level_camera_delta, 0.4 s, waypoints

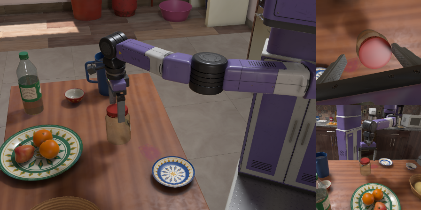R -124 816 1116, 0 100 0, -34 0 94, 110. Camera 964, 2 58 82, 100 -3 0

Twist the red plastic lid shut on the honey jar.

R498512500496508510501
